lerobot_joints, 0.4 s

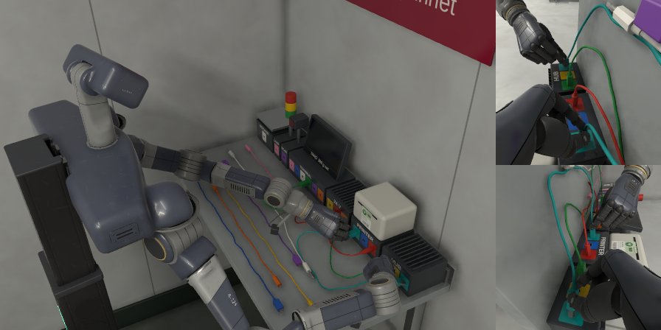R joints 69 52 -68 65 100 -60 -127, 588 -367 49, 73 -3 -69, 9 99 6, 0, tips 18 43 123, 15 68 129, 7 44 69, -10 41 60, -22 40 55. L joints 2 54 -75 61 42 -22 -49, 610 -158 47, 77 -14 -62, 10 99 -9, 0, tips 17 -38 124, 17 -55 126, 7 -44 69, -10 -41 61, -22 -40 55. Torso joints 570. Base. Camera -184 -990 1091, 41 71 -57, 85 -53 -5
{"right_j1.pos": 69.3, "right_j2.pos": 51.6, "right_j3.pos": -68.5, "right_j4.pos": 65.3, "right_j5.pos": 100.3, "right_j6.pos": -59.7, "right_j7.pos": -126.7, "right_grip.pos": 0, "right_thumb_x.pos": 18.0, "right_thumb_y.pos": 42.8, "right_thumb_z.pos": 122.9, "right_index_x.pos": 14.9, "right_index_y.pos": 68.0, "right_index_z.pos": 128.6, "right_middle_x.pos": 6.6, "right_middle_y.pos": 43.5, "right_middle_z.pos": 68.7, "right_ring_x.pos": -10.2, "right_ring_y.pos": 40.7, "right_ring_z.pos": 60.4, "right_little_x.pos": -21.7, "right_little_y.pos": 40.2, "right_little_z.pos": 54.7, "left_j1.pos": 2.0, "left_j2.pos": 54.4, "left_j3.pos": -74.5, "left_j4.pos": 61.0, "left_j5.pos": 42.3, "left_j6.pos": -21.6, "left_j7.pos": -49.2, "left_grip.pos": 0, "left_thumb_x.pos": 16.6, "left_thumb_y.pos": -37.6, "left_thumb_z.pos": 124.4, "left_index_x.pos": 17.0, "left_index_y.pos": -54.8, "left_index_z.pos": 125.8, "left_middle_x.pos": 6.6, "left_middle_y.pos": -43.7, "left_middle_z.pos": 68.8, "left_ring_x.pos": -9.7, "left_ring_y.pos": -41.1, "left_ring_z.pos": 61.4, "left_little_x.pos": -21.6, "left_little_y.pos": -40.2, "left_little_z.pos": 55.3, "t1.pos": 570.1, "forward.pos": 0.0, "left.pos": 0.0, "turn_left.pos": 0.0}

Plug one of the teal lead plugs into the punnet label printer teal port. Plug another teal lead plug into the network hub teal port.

{"right_j1.pos": 72.1, "right_j2.pos": 50.3, "right_j3.pos": -68.7, "right_j4.pos": 67.6, "right_j5.pos": 99.0, "right_j6.pos": -59.5, "right_j7.pos": -126.2, "right_grip.pos": 0, "right_thumb_x.pos": 15.7, "right_thumb_y.pos": 42.8, "right_thumb_z.pos": 122.9, "right_index_x.pos": 17.8, "right_index_y.pos": 47.5, "right_index_z.pos": 124.3, "right_middle_x.pos": 6.6, "right_middle_y.pos": 43.5, "right_middle_z.pos": 68.6, "right_ring_x.pos": -10.4, "right_ring_y.pos": 40.9, "right_ring_z.pos": 60.3, "right_little_x.pos": -21.3, "right_little_y.pos": 40.2, "right_little_z.pos": 54.5, "left_j1.pos": 2.2, "left_j2.pos": 52.2, "left_j3.pos": -72.4, "left_j4.pos": 63.1, "left_j5.pos": 36.4, "left_j6.pos": -23.2, "left_j7.pos": -46.6, "left_grip.pos": 0, "left_thumb_x.pos": 15.0, "left_thumb_y.pos": -42.8, "left_thumb_z.pos": 123.0, "left_index_x.pos": 16.6, "left_index_y.pos": -50.5, "left_index_z.pos": 123.9, "left_middle_x.pos": 6.6, "left_middle_y.pos": -43.7, "left_middle_z.pos": 68.7, "left_ring_x.pos": -9.8, "left_ring_y.pos": -41.2, "left_ring_z.pos": 61.4, "left_little_x.pos": -21.4, "left_little_y.pos": -40.2, "left_little_z.pos": 55.1, "t1.pos": 570.0, "forward.pos": 1.5, "left.pos": -0.4, "turn_left.pos": 0.0}
